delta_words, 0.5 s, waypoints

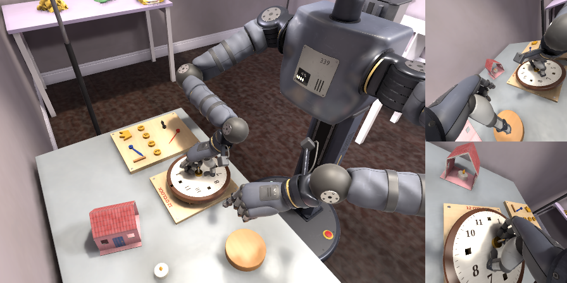R -35 697 597, 0 100 0, -98 0 18, 19, tips 17 22 106, 17 69 107, 6 44 73, -10 40 65, -22 39 59. L 92 571 390, -14 96 23, 99 16 -3, 64, tips 15 7 124, 15 -99 126, 6 -44 74, -10 -40 66, -22 -39 59. Base. Camera 726, 1 68 74, 100 -1 0

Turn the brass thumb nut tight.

R down 1 ccw 1 open 2t500499500i500504501m500500501r500500501l501500501 L down 1 open 1t500500500i500498499m500500501r500500501l500500500 B500500500
